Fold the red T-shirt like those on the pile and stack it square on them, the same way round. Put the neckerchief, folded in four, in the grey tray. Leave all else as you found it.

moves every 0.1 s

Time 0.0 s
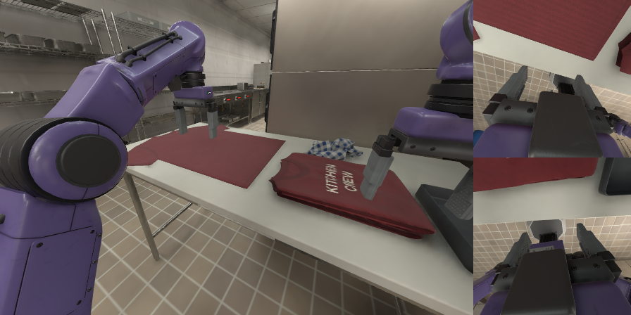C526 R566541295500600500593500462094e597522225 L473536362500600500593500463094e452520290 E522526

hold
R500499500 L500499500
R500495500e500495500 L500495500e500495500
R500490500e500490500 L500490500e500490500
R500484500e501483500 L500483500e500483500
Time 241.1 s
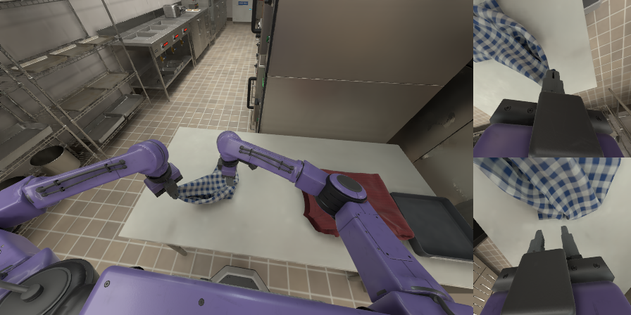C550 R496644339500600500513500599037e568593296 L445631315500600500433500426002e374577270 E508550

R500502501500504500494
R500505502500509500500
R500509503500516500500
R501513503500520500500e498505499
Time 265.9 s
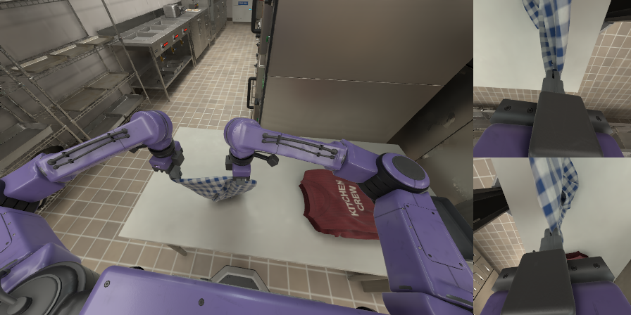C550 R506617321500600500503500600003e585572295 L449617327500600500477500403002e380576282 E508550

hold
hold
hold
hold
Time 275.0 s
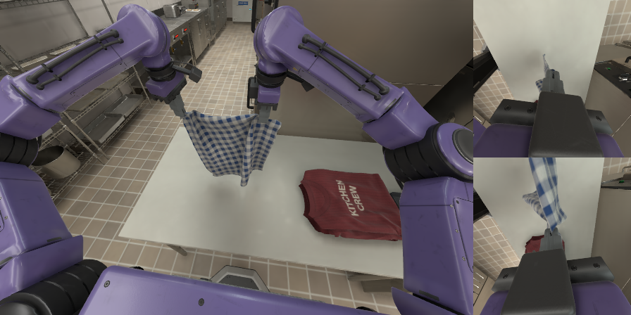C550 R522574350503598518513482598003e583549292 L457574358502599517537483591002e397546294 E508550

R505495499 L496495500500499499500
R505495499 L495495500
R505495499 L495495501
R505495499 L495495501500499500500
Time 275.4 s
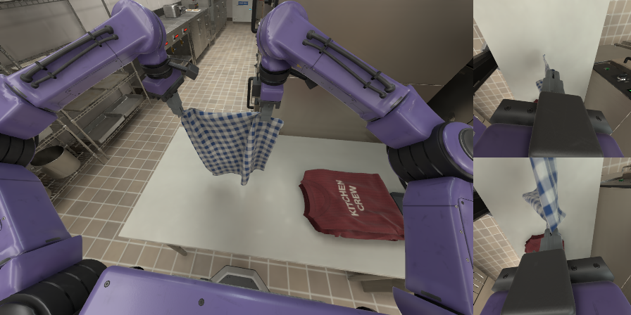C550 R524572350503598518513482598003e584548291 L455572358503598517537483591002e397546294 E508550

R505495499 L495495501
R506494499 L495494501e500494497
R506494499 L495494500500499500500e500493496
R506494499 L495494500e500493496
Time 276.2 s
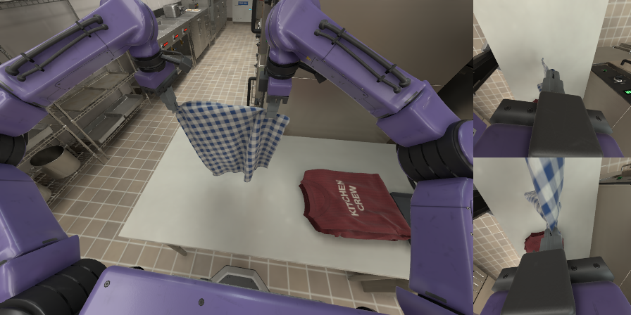C550 R527569349503598518513482598003e586546290 L452569359502599517535483592002e396543292 E508550

R505495499 L495495500500499500500
R505495499 L495495500
R506494499 L495495500
R506494499 L495495501500499500500
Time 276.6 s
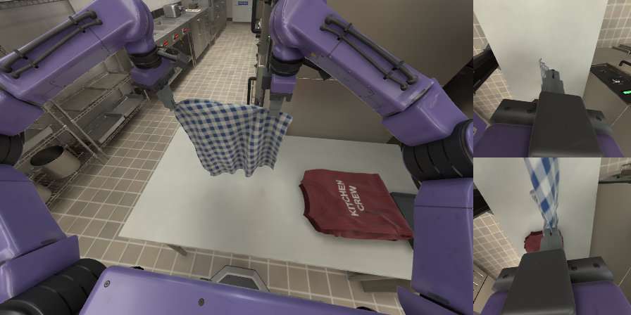C550 R529567349503598518513482598003e587545289 L450567359503599517534483592002e396542291 E508550

R506495499499500500500 L495495501
R506495499 L495494501
R506495500 L494494500500499500500
R499501500 L501502500
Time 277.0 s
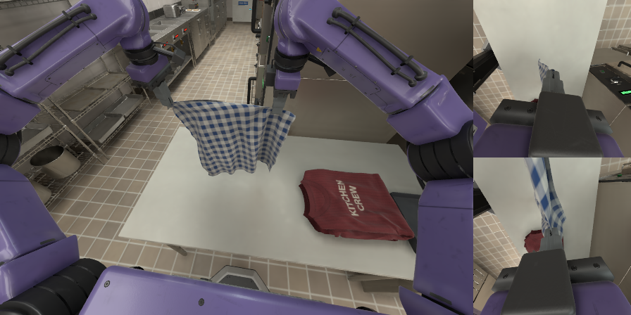C550 R531565348502599517513483598003e588544288 L449565359503599517534483593002e396542291 E508550

L503504499500500500500
hold
hold
hold
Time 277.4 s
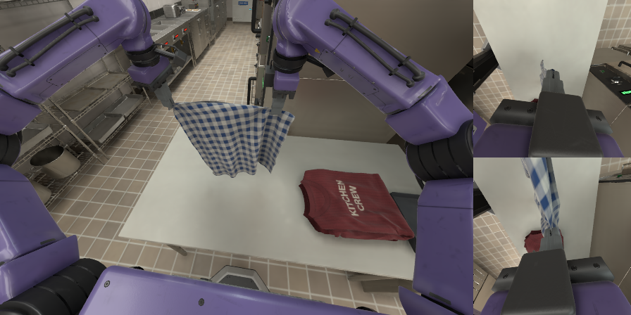C550 R530566349502599517513483598003e587544288 L449566359503599517534483593002e396542291 E508550

hold
hold
hold
hold
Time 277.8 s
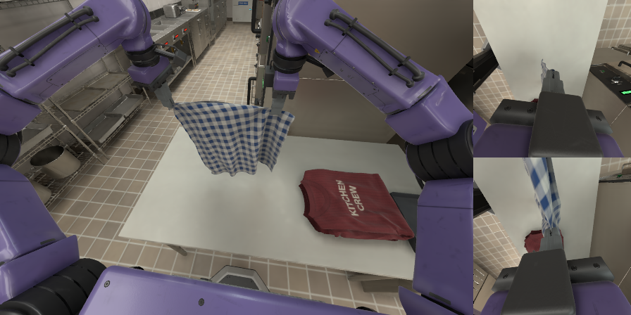C550 R530566349502599517513483598003e587544288 L449566359503599517534483593002e396542291 E508550

hold
hold
hold
hold
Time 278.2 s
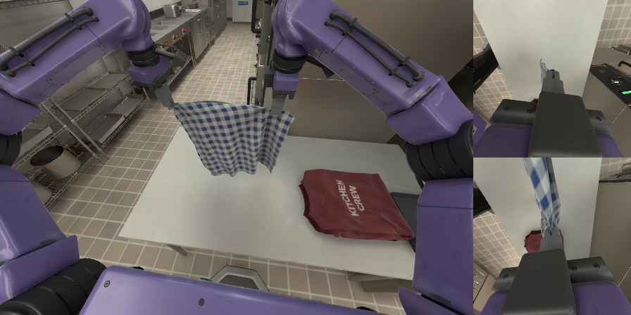C550 R530566349502599517513483598003e587544288 L449566359503599517534483593002e396542291 E508550

hold
hold
hold
hold
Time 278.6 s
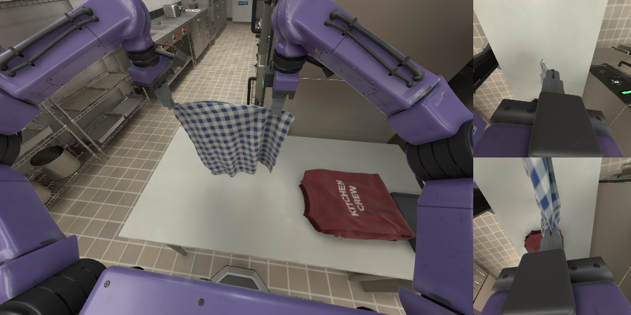C550 R530566349502599517513483598003e587544288 L449566359503599517534483593002e396542291 E508550

hold
hold
hold
hold
R501501511503500500500 L500498511503500500500
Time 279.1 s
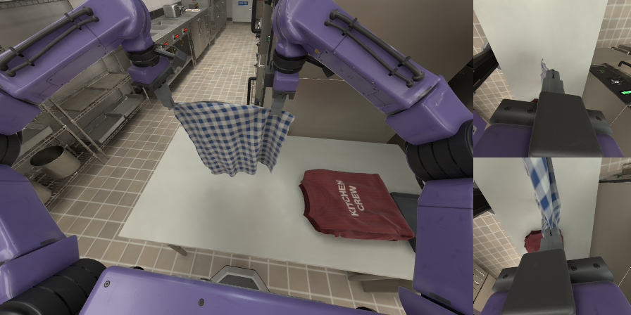C550 R530566349502599517513483598003e587544288 L449566359503599517534483593002e396542291 E508550

R501503524506500500500 L501497524506500500500
R501506540510500499500 L503496540510500499500
R501509551513500498500e483521513 L504497550513501499500e515507517
R502512556515500498500e482524514 L505497555515501499500e516510518
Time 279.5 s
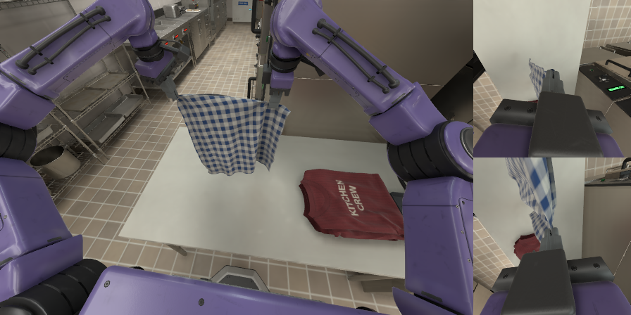C550 R531568362504596528512472595003e583548291 L450565372504596528534473590002e400542294 E508550

R502515556516500498500e483525513 L505497556516501499500e516511518
R503516554516500498500e486522510 L505497554516501499500e516509516
R504518553516500498500e487519508 L506498552516501499500e516509515
R505520553515500498500e486518507 L507502552516501498500e517510515
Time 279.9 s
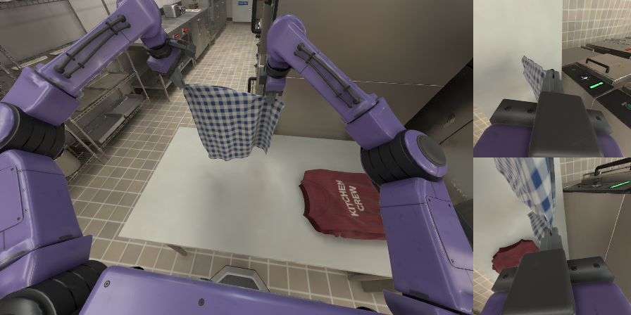C550 R532574381506590544511455589003e577556295 L452565391505590544535457584002e406546300 E508550

R506524554514500499500e483516506 L508508554515500498500e519512516
R506528554513500499500e481516506 L508517555514500498500
R506532552513500499500e482516505 L507524552513500498500
R505536543513500498500e490518504 L506531542513500499500
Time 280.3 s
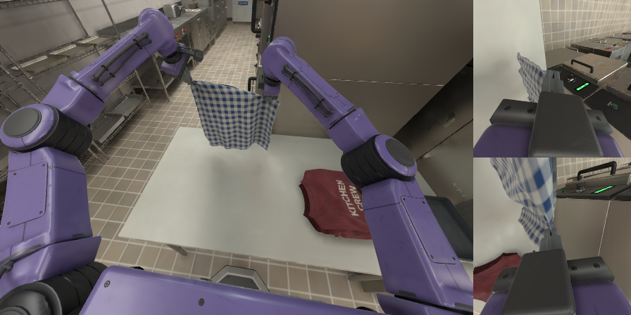C550 R534583398507582557511443581003e571561297 L455570409507582557534445576002e413550306 E508550

R504539531512500498500e500522503 L504534529512500499500
R502545514e511526501 L502541511
R500548500 L500546496
R499542487500500500500 L498543481500500499500
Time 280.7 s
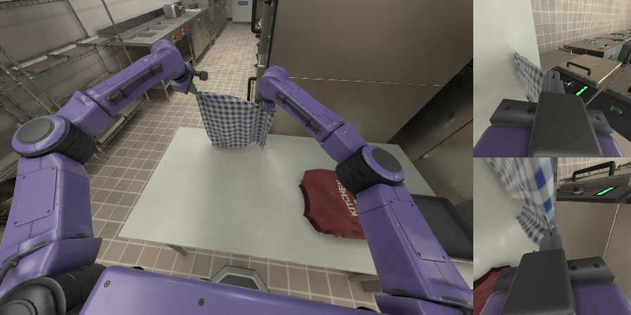C550 R534599403508577563510436576003e572569298 L455585413507577564533438571002e410556307 E508550

R497531477497500501500 L496534470496500500500
R496520465495500501500 L494523457494500500500
R495515455493500501500e530509493 L493517446492500501500e467503478
R494513450492500501500e529508492 L493515442492500501500e467504476
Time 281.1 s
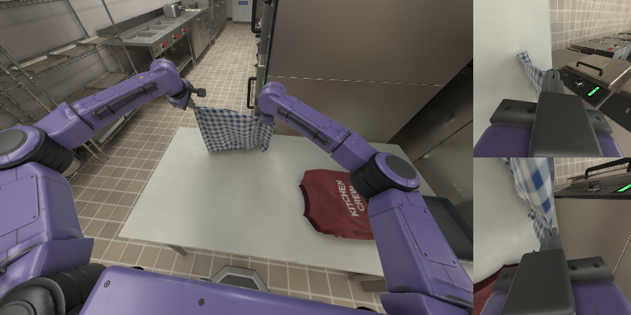C550 R533607391507581559510441580003e582573296 L453593398507581559533442575002e400558301 E508550

R494514451492500501500e525508492 L493517442491500501500e470507477
R494519455492500501500e521507493 L493522448491500501500e474505478
R495524459491500501500e517508493 L494527452491500501500e478506480
R496529462491500501500e515509494 L494532456491500501500e481507482
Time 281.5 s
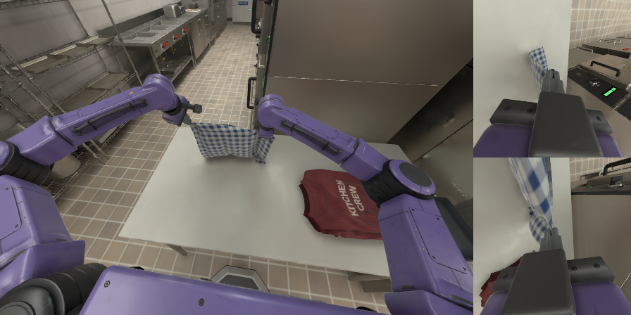C550 R531613376506586551511448585003e590576294 L451601380506586551534450580002e390560293 E508550

R496532463491500501500e513511494 L495536456491500501500e483509483
R496535463491500501500e511512494 L495538457491500501500e485510484
R496536463491500501500e510513494 L495540458491500501500e485512484
R496536464491500501500e509514494 L494539459491500501500
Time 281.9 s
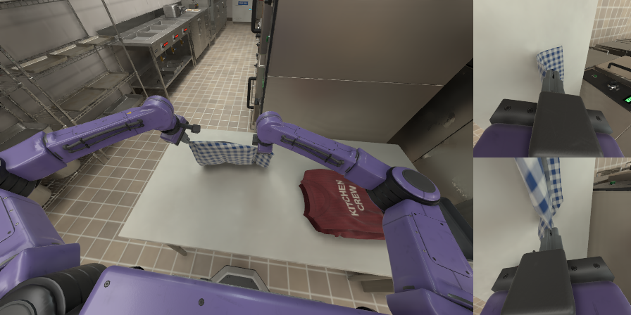C550 R529625364505590543512457590003e594580292 L449614366505590543535458584002e384564287 E508550

R496535464492500501500 L494539459492500501500
R495533465493500501500 L494538459493500501500
R496532465494500501500 L495538459493500501500
R496532465494500500500e507512494 L495538459493500501500
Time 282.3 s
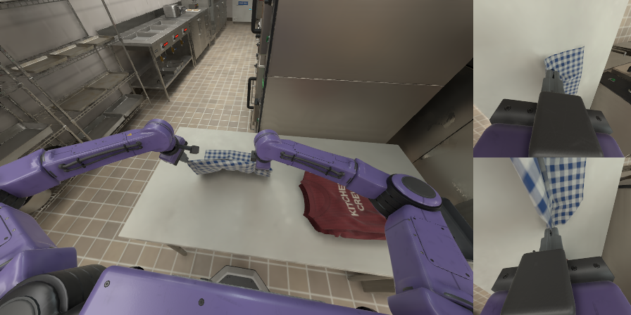C550 R527637351504594535512465593003e597584289 L447628352504594535535466587002e380568282 E508550

R496531465494500500500e506514494 L495538460494500501500
R496531465494500500500e505514494 L495538460494500501500
R495531465494500501500e505513494 L495538460494500501500
R495530465494500501500e505513494 L495537460494500501500
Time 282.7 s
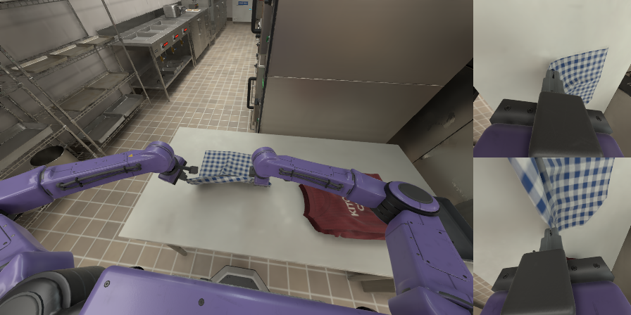C550 R526648339503596529512471595003e599589287 L446641338503596528536472589002e377572276 E508550

R496529466494500501500e504513494 L495537460494500501500
R496528466494500501500e503513494 L495537459494500501500
R496528466494500500500e503513494 L495536459495500501500
R495527465495500500500 L495536459495500500500
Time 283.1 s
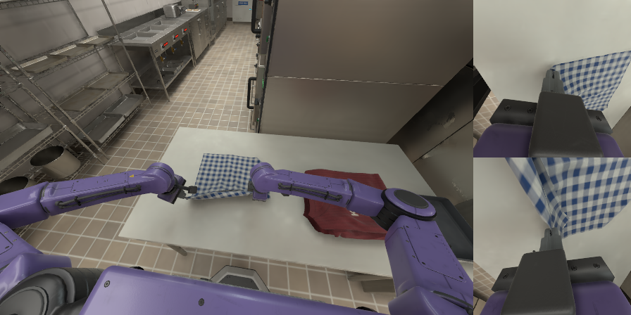C550 R524658327503598522512478597003e601593285 L444654324502597522536478591002e374575271 E508550

R495526465495500500500 L495535459495500500500
R495522465496500501500 L495531460496500500500
R496520467e503511494 L495527463497500501500
R497515471e503510494 L496520469
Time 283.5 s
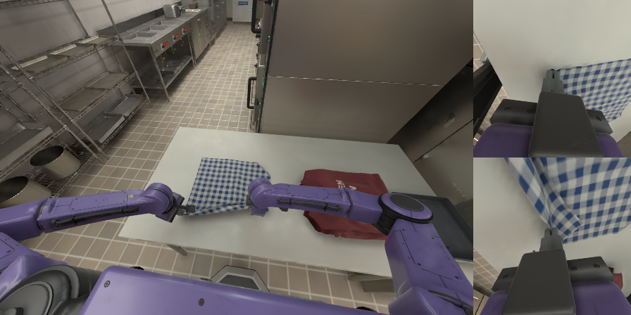C550 R523666315502598518513482598003e601596283 L442665311502598518536482592002e373577266 E508550

R498511477499500500500e502509495 L497514476
R499505486 L498508486
hold
hold
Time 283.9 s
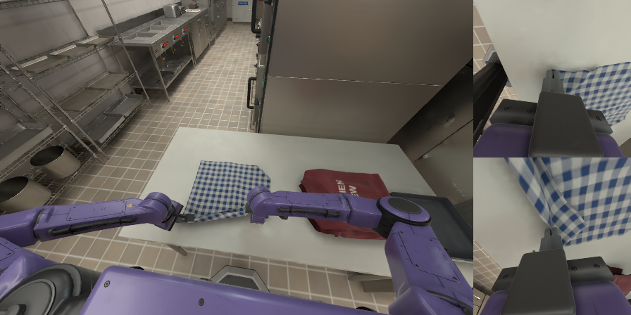C550 R522667311502598518513482598003e602599282 L442667306502598518536483592002e372578264 E508550

L500500500
hold
R500500500500500500518
hold
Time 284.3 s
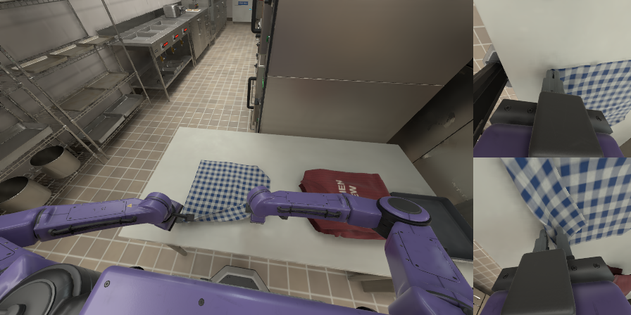C550 R522668311502598518513482598021e602599282 L442667306502598518536483592002e372578264 E508550

R500500500
hold
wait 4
R500493501499496500528
R501486503497492499500
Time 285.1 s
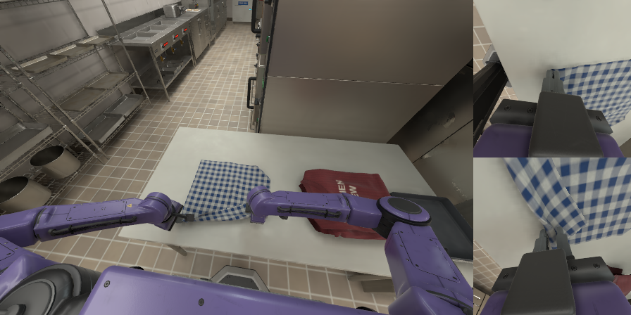C550 R522667311502598517512483598032e602598282 L442667306502598518536483592002e372578264 E508550

R502482506495487499500
R502484508494484498500e500492503
R502490511494481499500
R503495514494480499500
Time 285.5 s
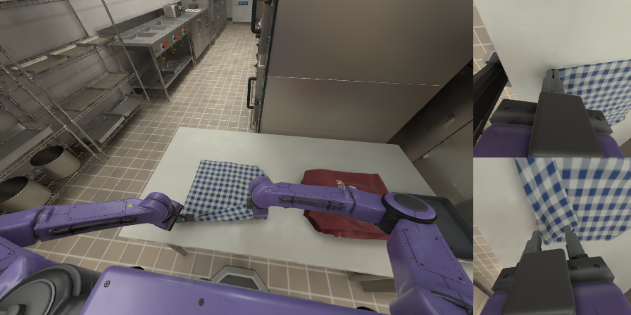C550 R523662313501599511494489599049e602595283 L442668306502598518536483592002e372578264 E508550

R504499516494479499500
R504500518494480499500
R504500519495481500500e495502503
R504500519495483500500e495503502
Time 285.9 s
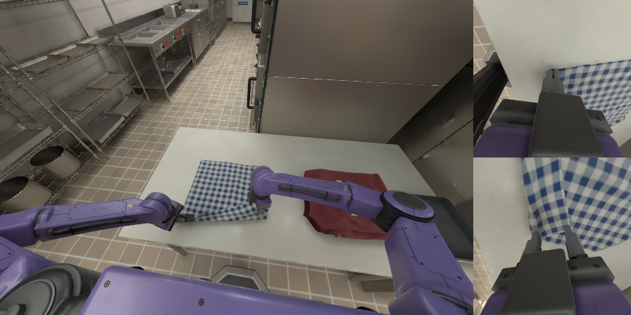C550 R524662318500600505473495596049e601595285 L442668306502598518536483592002e372578264 E508550

R504500516496486500500e495503502
R504500513497490500500e496501502
R502500508499494500500
hold
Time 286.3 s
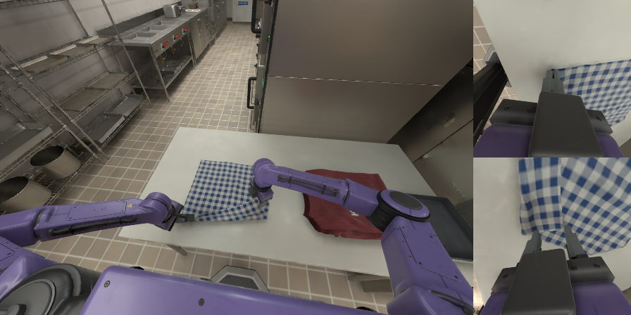C550 R525662324499600500457500590049e599595285 L442667306502598518536483592002e372578264 E508550

hold
hold
R500506498500501500500
R500511497500503499500
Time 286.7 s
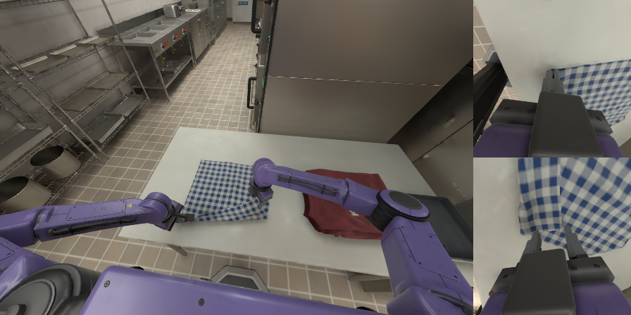C550 R525662324500600500457500590049e599595285 L442667306502598518536483592002e372578264 E508550

R500516496500504499500
R499516496500504500500
R499517496500504500500
R499515496500504500500e498510497
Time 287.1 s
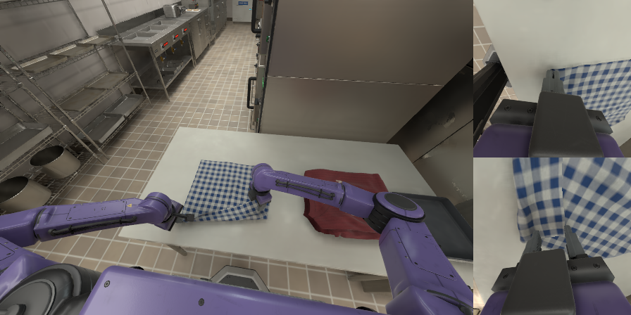C550 R525668323500600500461500592049e598597285 L442667306502598518536483592002e372578264 E508550

R500511498
hold
R500501500
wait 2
R500500500
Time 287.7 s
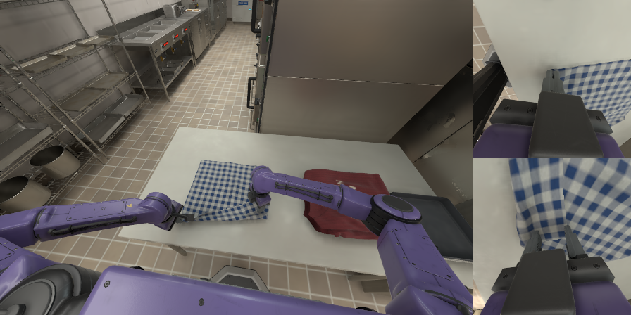C550 R525670322500600500463500593049e598599284 L442667306502598518536483592002e372578264 E508550

R500502500
hold
R500502500
R500501500
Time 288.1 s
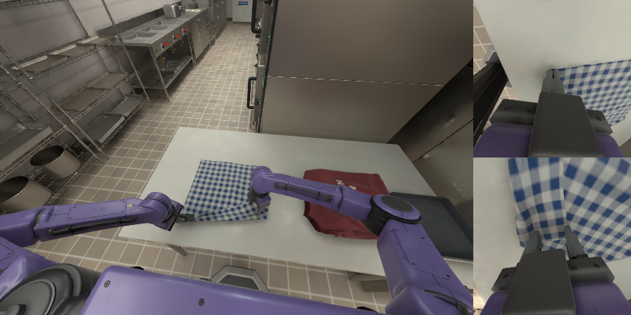C550 R525671322500600500463500593049e598600284 L442667306502598518536483592002e372578264 E508550

R500502500
R500503500
R500504500
R500504500
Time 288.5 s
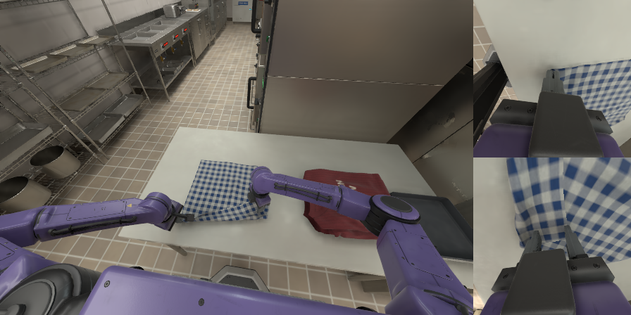C550 R525671323500600500463500593049e598600284 L442667306502598518536483592002e372578264 E508550

hold
hold
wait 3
R500503500500500500497
R500503500500500500508
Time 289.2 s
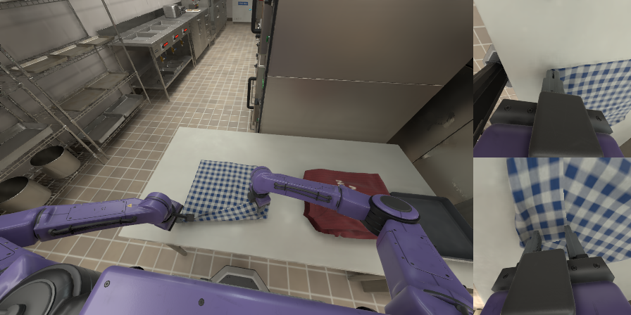C550 R525671323500600500463500593046e597600285 L442667306502598518536483592002e372578264 E508550

R500503501500500500497
hold
R500503502
R500502502500500500497
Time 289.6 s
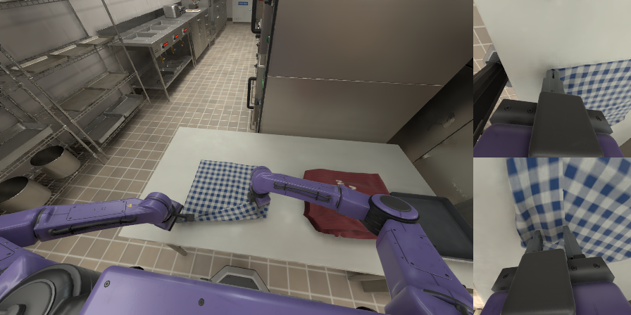C550 R525671323501600500463500593043e597600285 L442667306502598518536483592002e372578264 E508550

hold
R500503502500500500497
R500503502
R500503502500500500497
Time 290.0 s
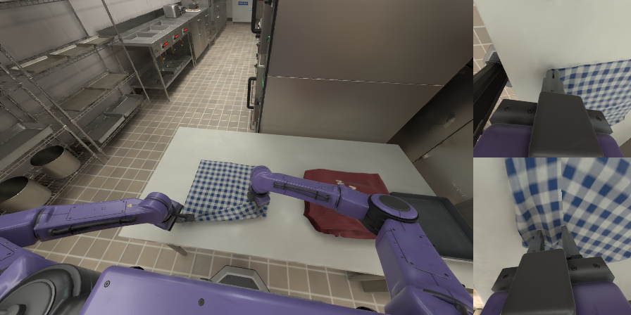C550 R525671323501600500463500593037e597600285 L442667306502598518536483592002e372578264 E508550

R500503502
R500502502500500500497
R500503502
R500503502500500500497
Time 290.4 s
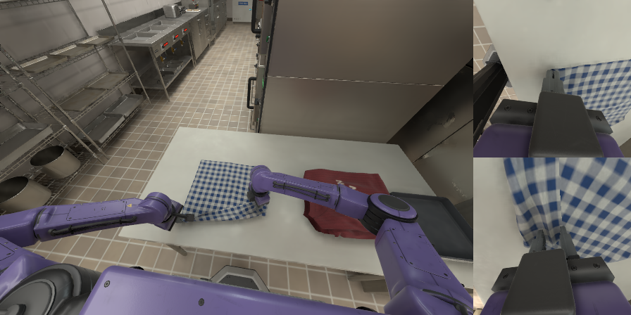C550 R524671324501600500463500593032e597600285 L442667306502598518536483592002e372578264 E508550

R500503502
R500503502500500500497
hold
R500503502500500500497
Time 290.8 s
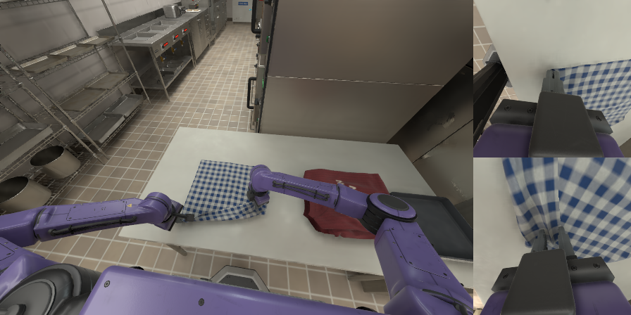C550 R524671324501600500463500593026e596600286 L442667306502598518536483592002e372578264 E508550

R500502502
R500503502500500500497
R500503502
R500503502500500500497
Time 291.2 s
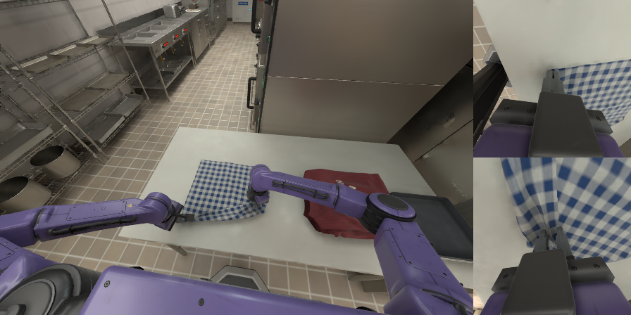C550 R524671325500600500463500593020e596600286 L442667306502598518536483592002e372578264 E508550

R500502502
R500503502500500500497
R500503502
R500503502500500500497
